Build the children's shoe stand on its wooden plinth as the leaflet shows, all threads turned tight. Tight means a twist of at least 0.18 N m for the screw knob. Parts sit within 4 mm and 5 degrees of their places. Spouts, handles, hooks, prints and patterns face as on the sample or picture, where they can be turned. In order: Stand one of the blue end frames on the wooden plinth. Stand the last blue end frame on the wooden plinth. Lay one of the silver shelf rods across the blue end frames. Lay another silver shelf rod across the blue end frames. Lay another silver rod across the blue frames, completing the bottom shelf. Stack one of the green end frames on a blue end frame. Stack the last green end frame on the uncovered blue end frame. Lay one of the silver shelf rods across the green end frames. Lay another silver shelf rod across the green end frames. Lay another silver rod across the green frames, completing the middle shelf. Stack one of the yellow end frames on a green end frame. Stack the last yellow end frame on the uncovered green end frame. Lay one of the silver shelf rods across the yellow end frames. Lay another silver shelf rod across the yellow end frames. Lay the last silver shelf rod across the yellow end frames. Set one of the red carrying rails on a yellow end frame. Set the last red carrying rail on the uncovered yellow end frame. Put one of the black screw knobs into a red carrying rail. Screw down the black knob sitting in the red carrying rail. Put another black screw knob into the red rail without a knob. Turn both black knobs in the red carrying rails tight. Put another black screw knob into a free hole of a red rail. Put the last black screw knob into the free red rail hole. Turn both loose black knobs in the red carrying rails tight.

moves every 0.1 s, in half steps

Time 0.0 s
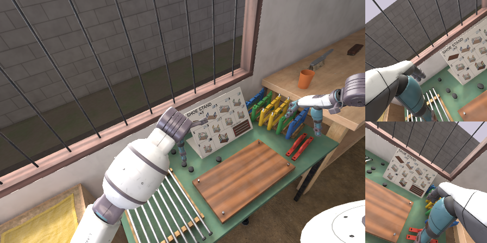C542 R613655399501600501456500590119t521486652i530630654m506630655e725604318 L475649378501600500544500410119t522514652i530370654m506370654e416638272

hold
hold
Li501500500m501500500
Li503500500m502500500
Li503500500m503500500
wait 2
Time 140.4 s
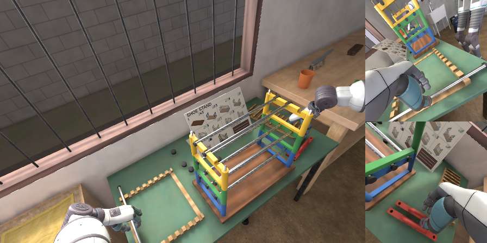C542 R638706428522594474438534571021t522537653i534578655m509579654e741619375 L416716325502600501415502448018t521461653i533423655m509423655e460614245

hold
hold
R498506501 L499508503
R498514501502500499500 L497518503500502500500e504506523
R500526500 L499526503
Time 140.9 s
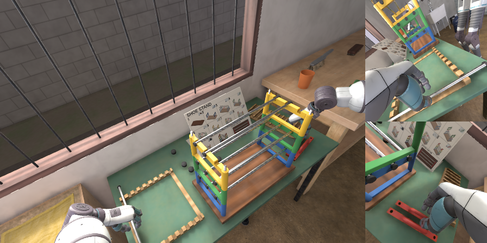C542 R638707428523594475438534571021t522537653i534578655m509579654e741620374 L416718325502600501415502448018t521461653i533423655m509423655e460614247

R500530500 L499524503
R500534500 L500526500
R500530500t500502500i500498500m500498500 L500526500t500497500i500502500m500502500
R502522499t500505500i500495500m500495500 L500520500t500494500i500505500m500506500
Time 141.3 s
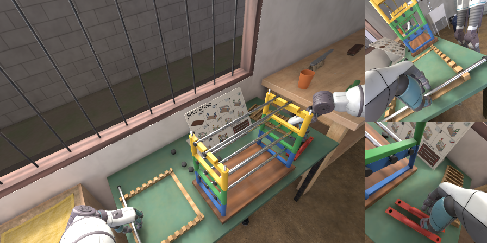C542 R638714428523594475439534571020t522538653i534578655m509578654e740623374 L416723325502600501414503449017t521461653i533423655m509423655e462617251

Rt500505500 L500510500i500505500
R500502500t500505500i500495500m500495500 Lt500494500i500506500m500506500
Rt500504500i500495500m500495500 Lt500498499i500501499m500502499
Rt500499500i500495500m500499500 Lt501494498i500503499m500503498
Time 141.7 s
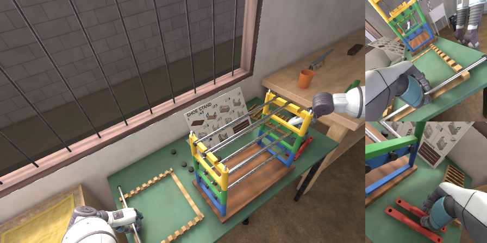C542 R638715428523594475438534571010t522542654i534572655m510572655e739623374 L416724325502600501414502449010t521457654i534427655m509428656e462618251

Rt500504498i499499499m499499499 Lt501489496i499504498m500505497
Rt501510497i499498498m499497498 Lt501487496i499506498m500506497
Rt501514496i499497498m499495498
Rm500495498
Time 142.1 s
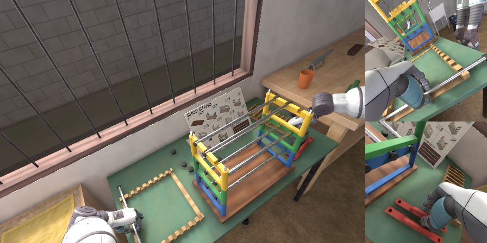C542 R638715428523594475438534571008t522543653i534572654m509572654e739623374 L416724325502600501414502448009t522457653i534427655m510427655e462618251

Rt501511497i499495499
L500498500
L500478500
L500452500
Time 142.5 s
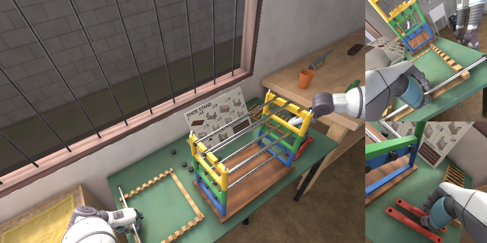C542 R638715428523594475438534571008t522543653i533572655m509572654e740623374 L416723325502600501414502449009t522457653i534427655m510427655e462617250

R500500500 L498418501502498499500
L502396499501496497500e479440450
L502382499499494498500e479434446
L500380500499490498500e484438446
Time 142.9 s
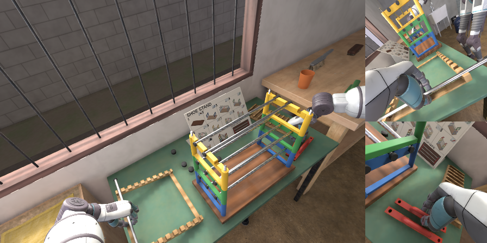C542 R638715428523594475438534571008t522544653i533572655m509572654e739623374 L416703326502600501416502446010t521457653i534427655m510426655e458606240

L500384500501486497500t502486496m499508497e489446443
L500382500502484499500e492446444
L500384500502480499500e496450443
L500382500501476497500e498452444
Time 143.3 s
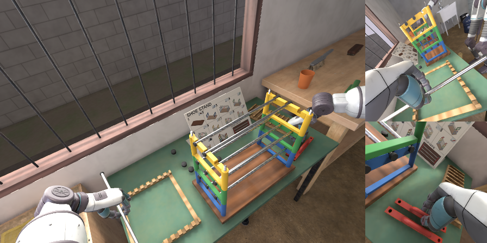C542 R638715428523594475438534571008t522543653i533572655m509572654e739623374 L415679326501600502423502436008t521456653i534428654m509428655e456594227

L506384499499474498500e501456445
L511382504500472500500e502458446
L517384508502472499500e506460447
L528390509501472497500e509466448
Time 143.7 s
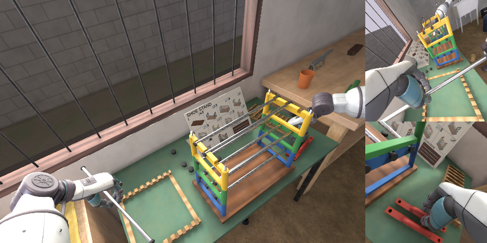C542 R638715428523594475438534571008t522543653i533572655m509572654e739623374 L417655327501600502437502422008t522456653i534428654m509428655e457585216

L539390513502472499500e507468453
L551398516500472500500e510472454
L565408521500472500500e509476458
L575414525502472499500e511478462
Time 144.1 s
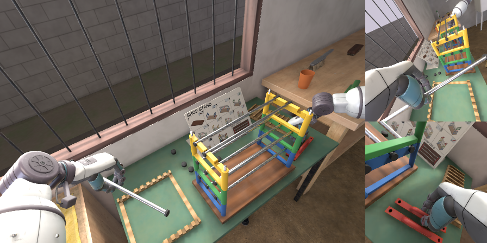C542 R638715428523594475438534571008t522543653i533572655m509572654e739623374 L427632330500600502454502411008t522456653i534428654m509428655e458579206

L589434527501474497500
L596440531502474499500
L603462532499472498500
L608468534502472499500
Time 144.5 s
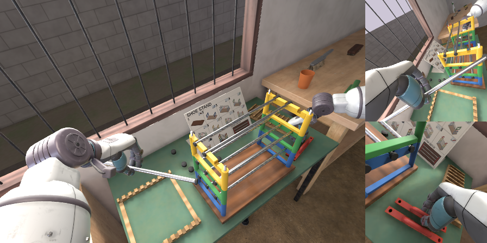C542 R638715428523594475439534571008t522543653i533572655m509572654e739623374 L447621337500600503473503404008t522456653i534428654m509428655e460577201

L611478535502472499500
L611488535500472500500
L611494535499472498500e492494521
L611498535501472497500
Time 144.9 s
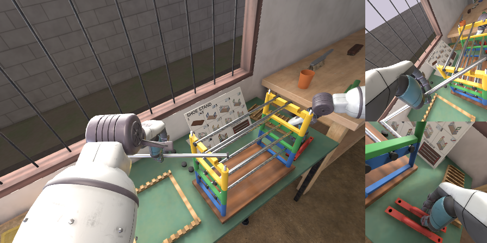C542 R638715428523594475438534571008t522543653i533572655m509572654e739623374 L470617344500600503493503400008t522456653i534428654m509428655e459576204

L611498535502472499500
L612500534500472500500
L613500536500472500500
L612500537502472499500e484496589
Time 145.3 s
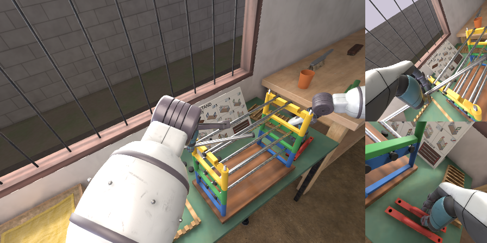C542 R638715428523594475438534571008t522543653i533572655m509572654e739623374 L494617352499600503513503401008t522456653i534428654m509428655e456576217

L612500537502474499500e487494605
L612498537500474500500e489494624
L613500536499472498500e496496640
L613502536500472500500e505496650
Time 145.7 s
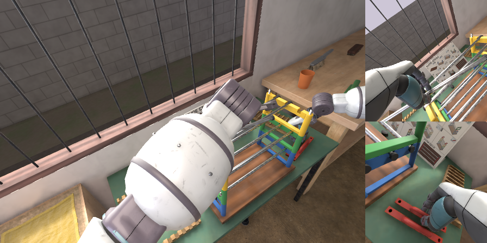C542 R638715428523594475439534571008t522543653i533572655m509572654e739624374 L518617359500600503532503405008t522456653i534428654m509428655e454575241

L613502536500476500500e516494655
L611506535498480501500t503488496e527494659
L611510535498484501500e538496659
L611510535500486500500e548498654
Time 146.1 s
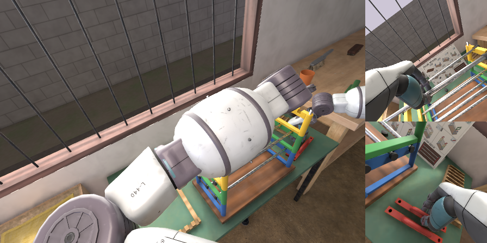C542 R638715428523594475439534571008t522543653i533572655m509572654e739624374 L541618366499600503546503411007t522456653i534428654m509428655e459574274

L608516534500490500500e555504640
L597526530500494500500e558510621
L568534519
L535536510
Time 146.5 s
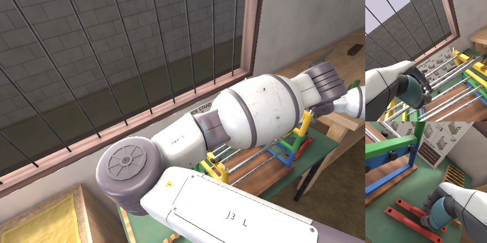C542 R638715428523594475438534571008t522543653i533572655m509572654e739623374 L561623373499600503551503414007t523456653i534427654m509428655e470576299

L512520501500500500500
L502508499
L500500500
hold
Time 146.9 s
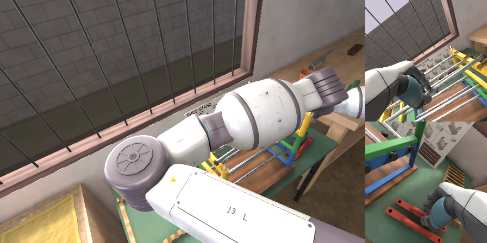C542 R638715428523594475438534571008t522543653i533572655m509572654e739623374 L563626373499600503551503414007t523456653i534427654m509428655e471578301

hold
L500506500498502501500
L500514500498504501500
L500516500499506503500
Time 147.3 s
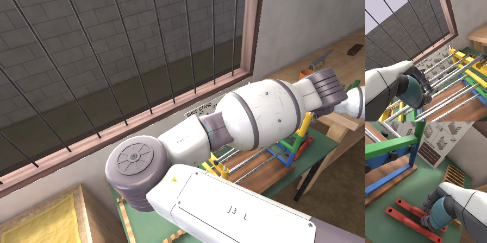C542 R638715428523594475438534571008t522543653i533572655m509572654e739623374 L563628373499600502550503413007t523456653i534427654m509428655e471579301

L500516500499506503500t501488496
L500516500
L500516500
L500514500
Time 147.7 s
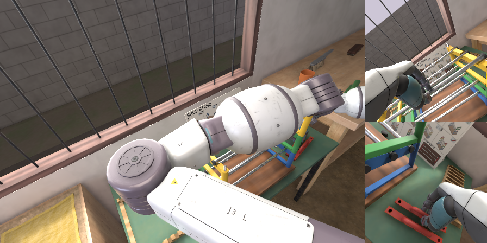C542 R638715428523594475438534571008t522543653i533572655m509572654e739623374 L563631373498600502548503412007t522456653i534427654m509428655e471581300

L500514500
hold
hold
L500500500
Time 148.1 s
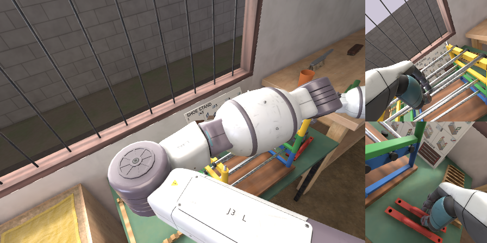C542 R638715428523594475438534571008t522543653i533572655m509572654e739623374 L563633373498600502548503412007t522456653i534427654m509428655e471582300

hold
R500496500 L500502500t500491498i499504499m499505498
R500478500 L500504500t500497499i500501499m500502499
R500456500 L500506500t500501500i500499500m500499500e500496500
R501426502
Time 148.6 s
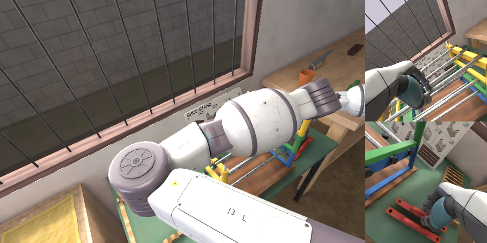C542 R638711428523594475438534571008t522543653i533572655m509572654e740622374 L563634373498600502548503412010t522457653i534427654m509428655e471582300

R500402500500498500500 Li500499500m500499500
R500388500500494500500 Lt500500499i500499500m500499500
R500386500498492501500 L499498498t500503500i500497500m500497500
R500386500498490501500 L499482498t500507500i500494500m500493500
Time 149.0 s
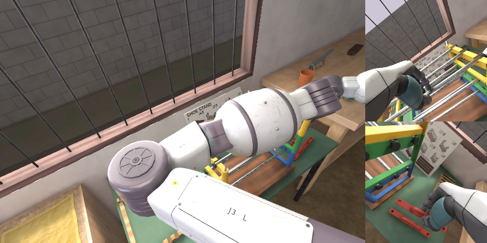C542 R638689427523594476436533569008t522543653i533572655m509572654e744613375 L563634373498600502548503412013t522458653i534425655m509426655e471582300

R500386500497486499500 L495464498t500507500i500494500m500493499
R500386500499482498500e505458511 L473460490500504500500
R500386500499480498500e503460512 L449464479500508500500t499498500i500502500m500502500
R497384497498478501500 L422474470500516500500t500496500i500502500m500502500
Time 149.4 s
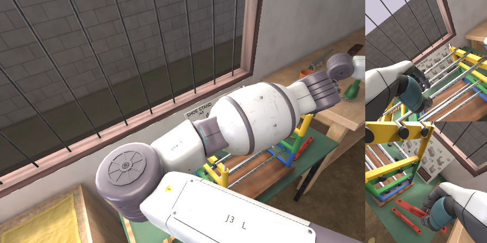C542 R638666428526594479428533561008t522543653i533572655m509572654e746604377 L558626371497600502545503411024t522464653i534420655m509420654e467578293

R494384496498478501500 L406482464499524498500t500493499i499503499m500504499e441490357
R491384495499476498500t500510497i499495498 L406488464499532498500t500499500i500502500m500502500e446494344
R486384493499476498500 L415490468499536498500t500498500m500502500e460496349
R480388489497476499500 L421494472499538498500t499502501i500499501m500500501e472502357
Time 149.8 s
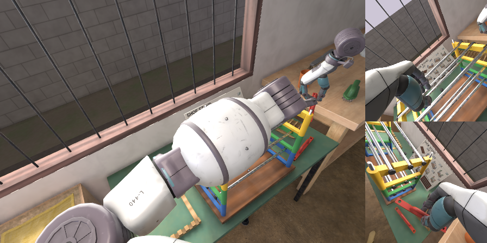C542 R636642426529594484419533548008t521543653i533572654m509572654e744599380 L539624364498600502525502403017t522460653i534423654m509423654e456576264

R473390488497476499500 L424494473501538497500i499500500e481500363
R460396481499476498500 L423496471501536497500i500501500
R450402472499476498500 L421498472499536498500i500501500
R436408466499476498500 L421496472500538500500
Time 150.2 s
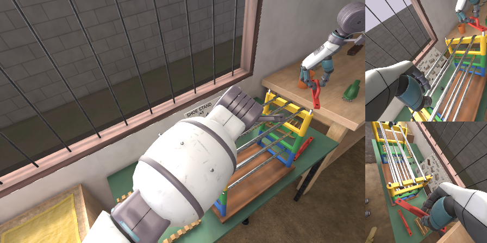C542 R629620422532594489412533534008t521543653i533572654m509572654e735599388 L523622358499600502498502400018t521461653i534423655m509423655e454576238

R426422459497476499500 L423500471499538498500
R416436455497476499500 L423500471499536498500
R409446451499476498500e407482551 L421498472499536498500
R406460448499476498500e412468547 L421498472500538500500
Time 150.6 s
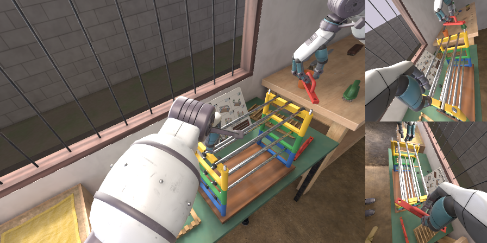C542 R612607413534594494408534518008t521543653i533572654m509572654e716599399 L506622352500600502472502404018t521461654i533423655m509423655e455577221

R405468447500476500500e409472542 L423498471500538500500
R402484444498476501500e412474538 L425502471497538499500
R400488445498476501500e408476534 L423498471498538501500
R401494446500476500500e401488528 L422498474498538501500
